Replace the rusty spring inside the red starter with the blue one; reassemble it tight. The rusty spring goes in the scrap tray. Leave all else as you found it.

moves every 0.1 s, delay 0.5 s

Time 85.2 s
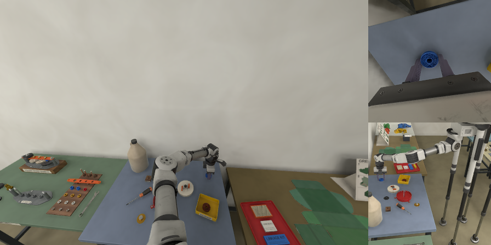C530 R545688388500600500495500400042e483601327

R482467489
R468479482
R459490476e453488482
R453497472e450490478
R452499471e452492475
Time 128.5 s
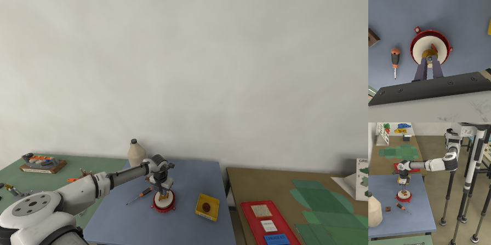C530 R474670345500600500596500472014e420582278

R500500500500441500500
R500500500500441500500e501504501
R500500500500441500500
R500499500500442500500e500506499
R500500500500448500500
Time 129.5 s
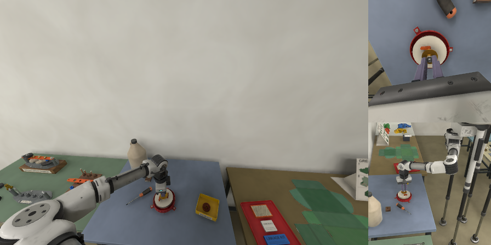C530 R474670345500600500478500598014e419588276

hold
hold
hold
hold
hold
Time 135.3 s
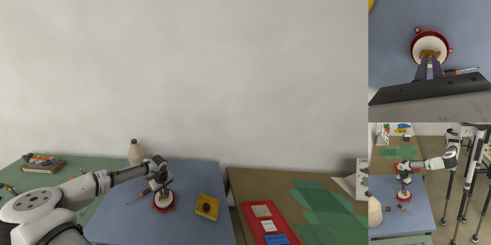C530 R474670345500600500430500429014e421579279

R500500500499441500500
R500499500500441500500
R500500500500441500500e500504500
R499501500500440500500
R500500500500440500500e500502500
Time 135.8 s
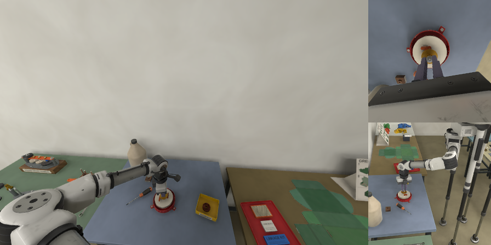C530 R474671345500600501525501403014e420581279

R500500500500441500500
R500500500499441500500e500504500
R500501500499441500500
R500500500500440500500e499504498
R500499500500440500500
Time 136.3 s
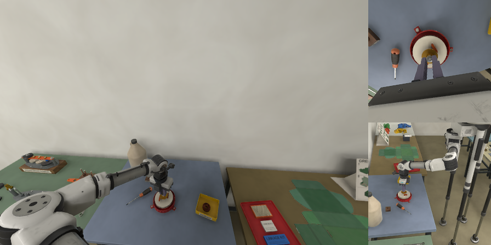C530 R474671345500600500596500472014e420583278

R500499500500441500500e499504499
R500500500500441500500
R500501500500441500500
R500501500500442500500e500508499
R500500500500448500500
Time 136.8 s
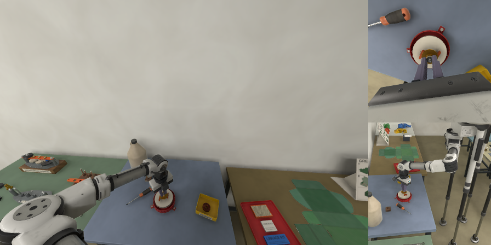C530 R474671345500600500572500569014e420585277

R500500500500457500500e501503501
R500500500500474500500
hold
R500499500500498500500
R500500500500500500486
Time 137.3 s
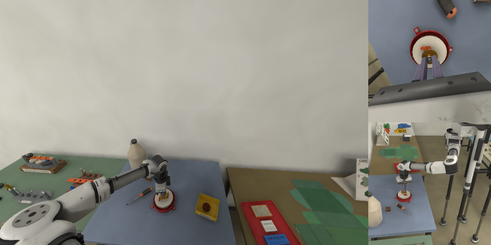C530 R474670345500600500488500599014e419589276

hold
hold
hold
hold
hold
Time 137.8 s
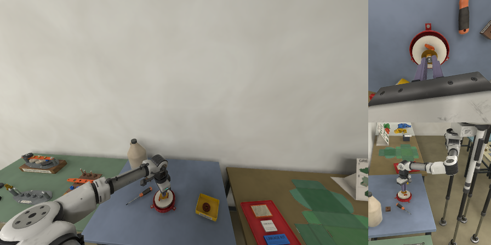C530 R474670345500600500441500581014e419589276

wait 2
R500500501500511500500
R500500501500524500500
R500500501500540500500e501493503
R500500500500551500500
R500500500501557500500e501492502
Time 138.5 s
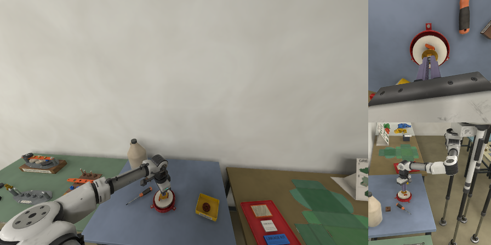C530 R474670345500600500441500581007e419589276

R500500500501558500500
R500500500500557500500e500494502
R500500500500557500500
R500500500500558500500e501492502
R500500500500558500500
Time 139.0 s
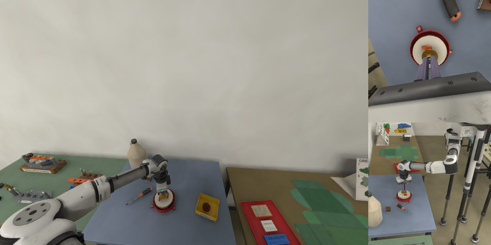C530 R474670345500600500486500599007e419588277

R500500500500558500500e501494502
R500500500500558500500
R500500500500558500500e501494502
R499500500500557500500
R499500499500557500500e502494503
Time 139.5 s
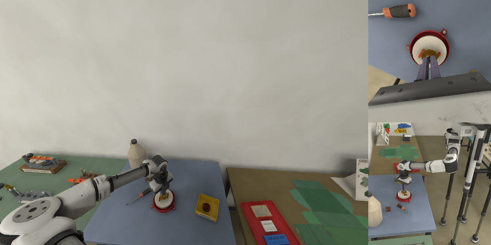C530 R474671345500600500576499565007e420585277

R499500499500557500500
R499500500501558500500e501494501
R499500500501558500500
R499500500500558501500
R499500500500556501500e501496502
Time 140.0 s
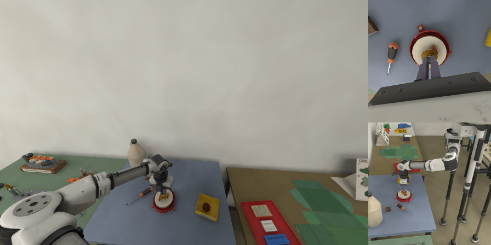C530 R474670345501600500595499470007e420582278

R499500500500547500500
R499501500501535500510
R500501500500519500507
R500501500500507500500
hold
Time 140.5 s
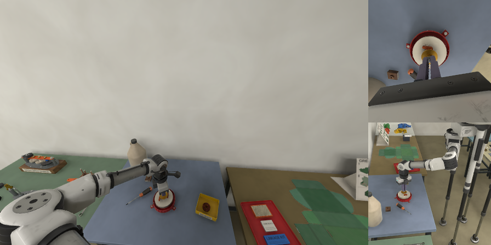C530 R474670345500600500525500403007e420581279

hold
hold
R500500500
hold
hold
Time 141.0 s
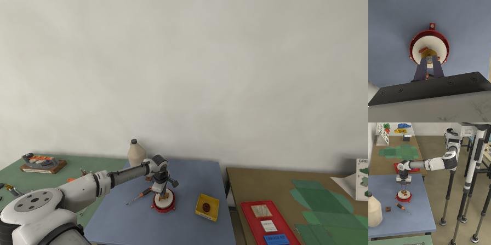C530 R474671345500600500474500403016e421580279

R500500500500486500500e500497500
R500499500500471500500
R500499500500456500500
R500499500500447500500e499502498
R500500500500442500500
R500499500500441500500e500500500
R500499500500440500500
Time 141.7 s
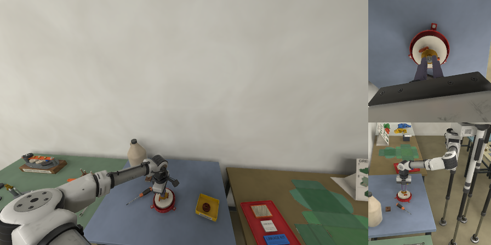C530 R474671345500600500486500401014e421580279

R500500500500440500500
R500500500499441500500e500504500
R500499500499441500500
R500499500500441500500e499502498
R500499500500440500500
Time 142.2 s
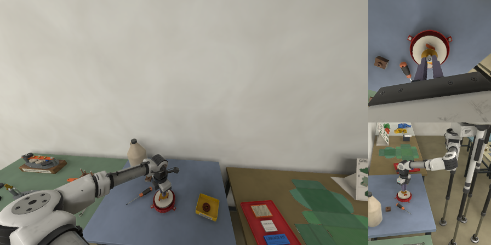C530 R474670345500600501572500431014e420581278

R500499500500440500500e500504500
R500499500500442500500
R500500500500450500500
R500501500500461500500e499504499
R500500500500477500500
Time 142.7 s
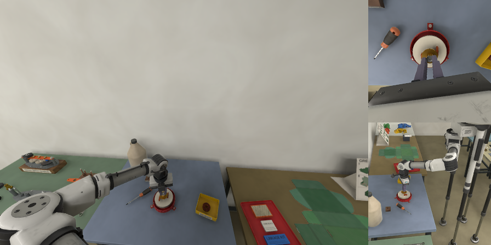C530 R474669345500600500596500527014e420582278

hold
hold
hold
R500491500500498501520
R499481501501495503500
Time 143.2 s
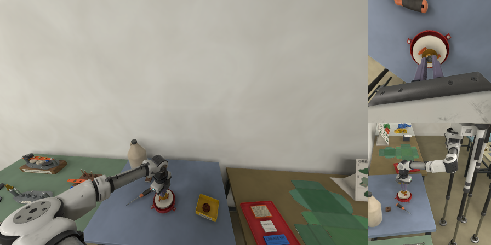C530 R474671345500600500543500590014e419586277

R498474501502489506500e501479501
R496475502503485508500e504477505
R493481505502483509500e506481509
R488489509502483509500e507486511
R483498513501482509500
R480504516500482509500
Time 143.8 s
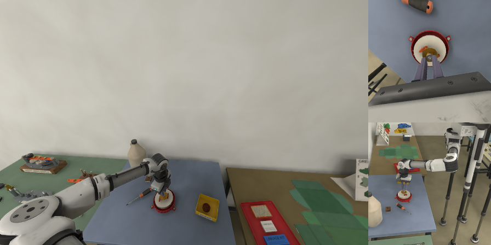C530 R474667345498600501537500593014e419584277

R479507518500483510500
R479509517500483510500
R479508517499483510500
R479508516498483509500
R481509515498483509500e516505524
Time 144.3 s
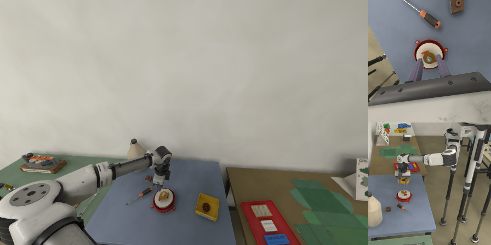C530 R469658348483599502509500600034e422575281

R483512513497482509500
R486514510497482510500
R488517507496483509500
R492518504496484508500
R495519502496485507500
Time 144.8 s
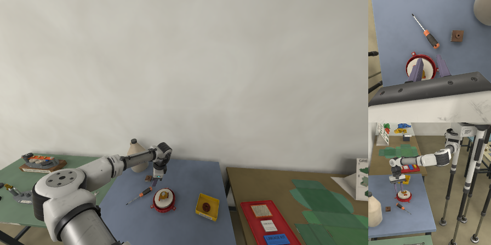C530 R459661356469595494481500598034e428577291

R498515500497488506500
R499511499498492504500
hold
R499502500
hold
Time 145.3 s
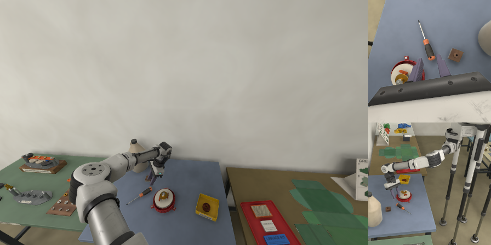C530 R451670362458588475449500586034e436584302

hold
hold
hold
hold
R496508496e500501501
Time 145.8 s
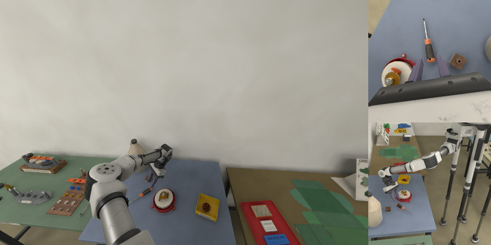C530 R450674362457584467439500579034e440588306

R491517492499499500500
R487521489
R487520489
R489517491
R493514494
R496510497
R499508499
R500505500
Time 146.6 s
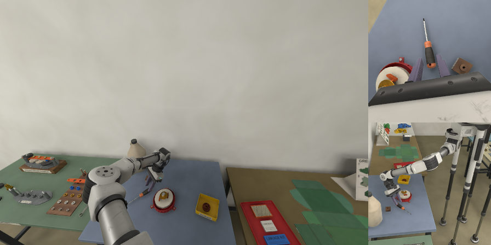C530 R447681359457584466438500579034e439590305

hold
hold
hold
R500500500501500500466
hold
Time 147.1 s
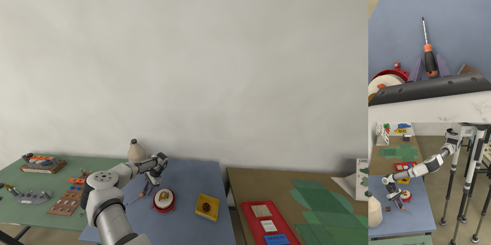C530 R444687357457584466439501579034e438594303

hold
hold
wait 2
R500494500
R500484500e499488501
R500473501501503498500
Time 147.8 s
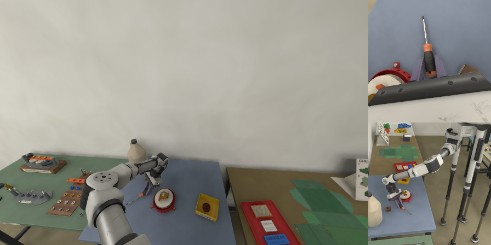C530 R444687357457584467439500579025e437594303

R501467502504507494500
R501464503507510490500
R502463502508512488500e477473470
R504464501507513487500e480477471
R507468500507513486500e482482471
R509472499506513486500e483488470
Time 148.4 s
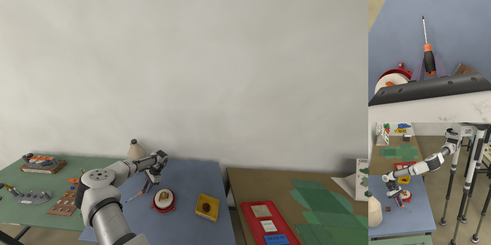C530 R444682357457585468440500580025e436590302

R511475498506513486500e485493472
R512478496505513485500e487497474
R513480496504513485500
R513480496503513485500
R514481495503513485500
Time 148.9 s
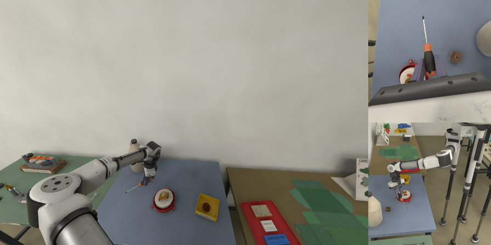C530 R446662357473596489460500591025e426578288

R513481495502513485500
R513481494501513485500
R513482494501513485500
R513483494500512485500
R513483493499513485500e498509495
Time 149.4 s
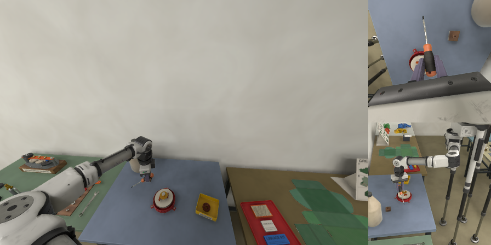C530 R453651356498600500482500598025e419576275

R513483493498513484500
R513484493498513485500
R513485493498513485500
R513486492497513485500
R512486491496513485500
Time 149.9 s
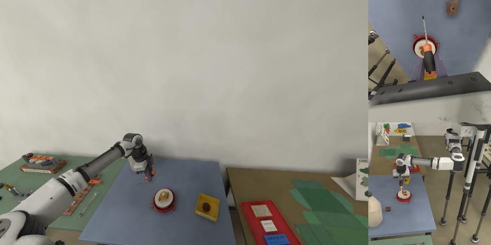C530 R460642352524597499504500600025e416582268

R512488491495513486500
R512489491494513486500
R511493492493513486500
R508498493493513486500e507511515
R507504494493513487500
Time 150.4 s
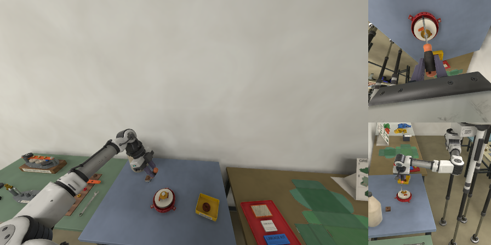C530 R466634349545589489525499597025e416587268

R505510494493513488500
R503512495493511490500
R501510497495508493500e507507512
R500506499497504496500e503496506
Re500492502
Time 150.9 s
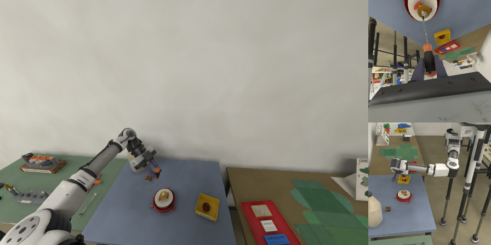C530 R471630345561573468547500589025e419594275

R500501500
hold
hold
hold
hold
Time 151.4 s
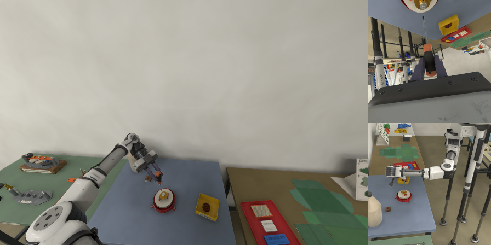C530 R473635343565559451560500580025e423599281

hold
R502503501499505500500
R503505502499509501500e509497518
R505507503498512502500e512490523
R505507503499511502500e511484522
R504507502499508501500e508489514
R501507501e504497507
Re501502501
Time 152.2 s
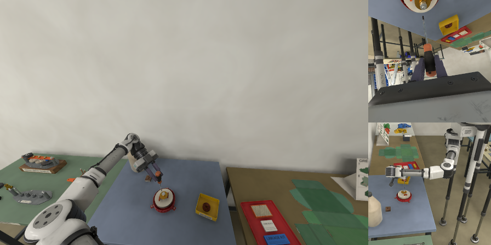C530 R473635343563559450562500579025e423597283

R500502500
hold
hold
hold
hold
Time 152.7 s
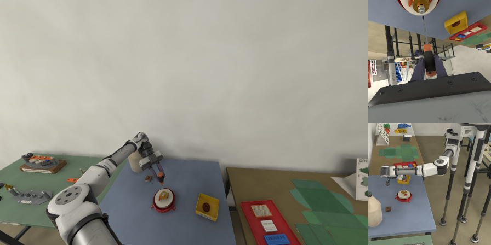C530 R475638344554559439573503568025e427593291

hold
R499502501
R499505501
R500506501
R500506500
R500505500
R500505500501501500500
R500505500501505501500e503494505
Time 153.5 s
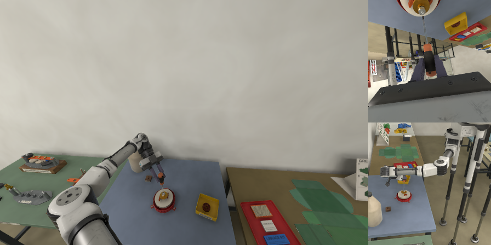C530 R475639344554559440573503568025e428594291

R500505500500510501500e508486513
R500505500500515501500e513480520
R500505499500518501500e516475523
R500505499501520501500e519474523
R500505499501521500500e521475523
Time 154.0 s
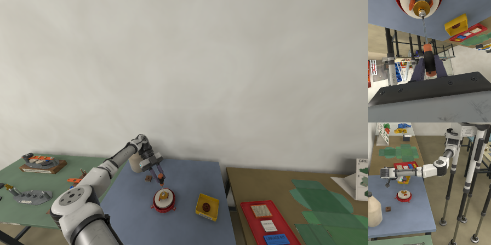C530 R474641344554558439573503568025e428595292

R500505499501522500500e521480521
R500505499501522500500e521482519
R500505499500522500500e521482516
R499505499500522500500e521482515
R499505499500522500500e520485514
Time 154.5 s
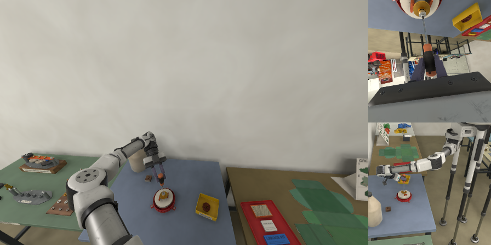C530 R474641344537559428588503547025e435585301

R499505499500522500500e518488512
R499505499500523500500e515491509
R499505499500523499500e513491507
R499505499500523499500
R499505499500522499500
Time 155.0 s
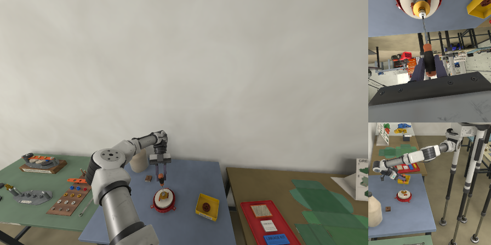C530 R474641344508559420599504513025e446575310

R499505499500523499500
R499505499500523499500e507493503
R499505500500523499500e507491502
R499505500500523499500e506492502
R499505500500523499500e505492501
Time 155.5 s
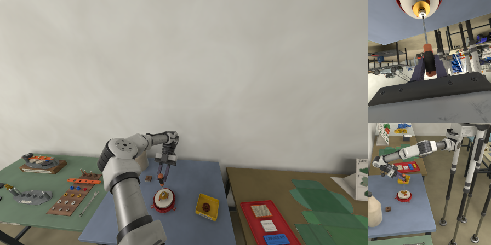C530 R473641344482559421598504480025e453569315

R499505500500523499500
R499505500499523499500
R499505500499523499500
R499505500499521499500
R499505500499517499500
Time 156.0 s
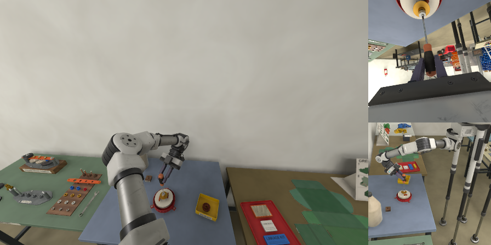C530 R473641344455559433585504447025e456565316

R499505500499511499500
hold
hold
R499496499e501493498
R499488499500502500500e501487496
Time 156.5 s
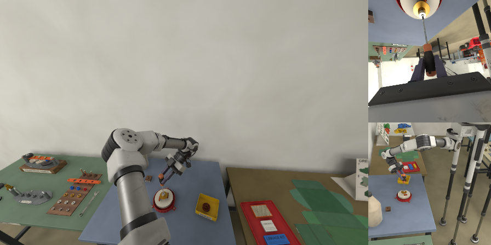C530 R473641345433559454559504419025e458561315

R500482498501497498500
R502477498502490497500
R504480498504485495500
R502490499505482494500
R501494500506481494500
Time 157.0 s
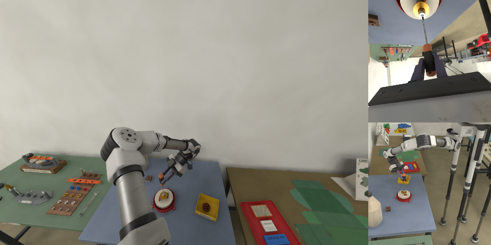C530 R473641345431559459553504415025e458560315

R500496500506481494500e489497490
R498499501507482495500
R496503502507482495500
R496505503507482495500
R496506502507481496500
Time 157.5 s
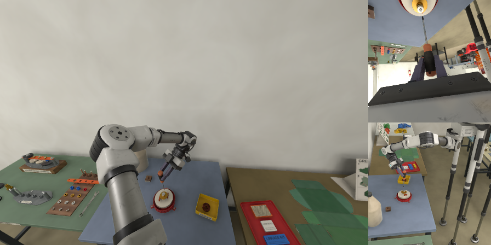C530 R474634344443566451567504426025e454555310

R495505503508481497500e487500489
R495506504508482497500e487499488
R495506504508482497500e487499487
R495507504508482498500
R495507504509482499500
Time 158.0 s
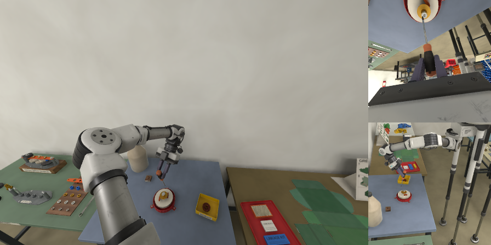C530 R473633344467577445588503452025e447555305

R495507505509482499500e484506485
R494507505509482500500e481512484
R493507505508482500500e483510484
R493507505508482501500e487504485
R494508505508481501500e490498485
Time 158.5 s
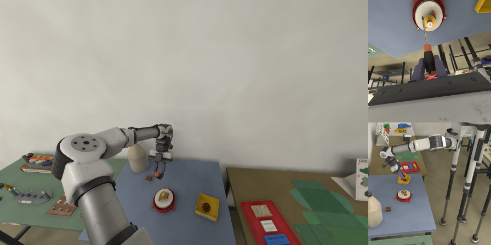C530 R470636346489585449599503484025e440555299

R494508505509482502500e489501485
R493508505509482502500e486508483
R492508505508482503500e487509484
R492508506508481503500
R492509506508482504500
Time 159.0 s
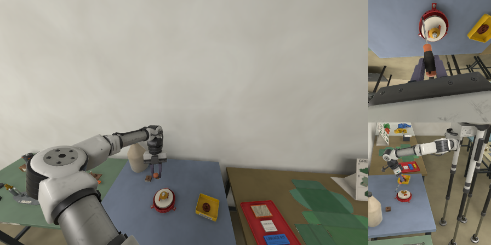C530 R467640349503592462599503516025e433559291

R492509505507482505500
R491509505507482505500
R491509505507482505500
R491510505507482506500e495503492
R491510505506482506500e495506494
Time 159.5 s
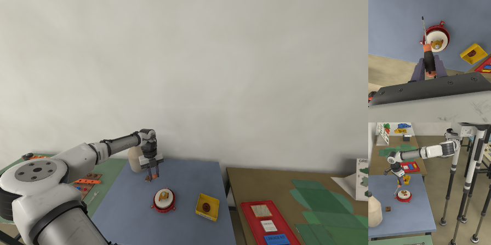C530 R464644351509597476590503544025e427561284

R490510505505481507500
R490510504505482507500
R491510504505482508500
R490510504505482508500
R490510504504482508500e501505505
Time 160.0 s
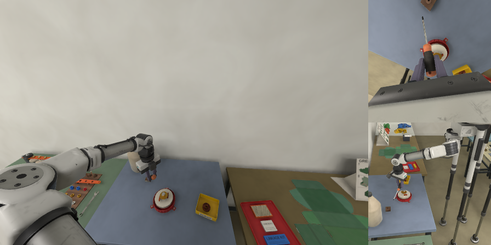C530 R459649354505600492568502573025e425560279

R489510504503482508500e499511505
R489510503503482508500e502508508
R490511503502482508500e506501512
R491511502502482509500
R491512502501481509500
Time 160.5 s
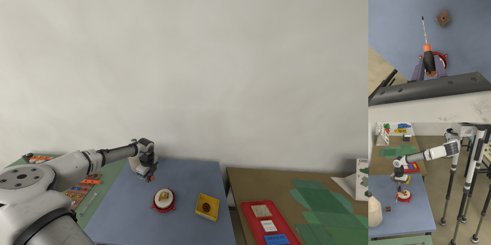C530 R454654356493600501541502591025e425560279

R491514502500481509500
R492515501500482509500
R494516500500482509500
R495518499499482509500
R496520499498482508500e514513523
